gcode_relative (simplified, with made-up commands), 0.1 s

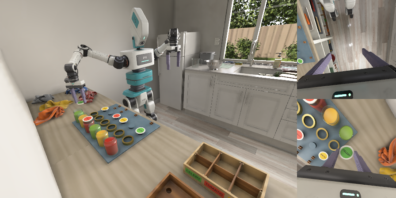R 81 -654 1002, 0 0 -100, -79 -62 0, 61. L 471 22 1181, 0 0 -100, 0 100 0, 128. Base. Camera 1150 -921 1419, -67 62 -42, 70 71 -7

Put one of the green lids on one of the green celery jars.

T1 G91 G1 X3.7 Y-3.3 Z-0.5 A0.0 B0.0 C0.0 S55.6
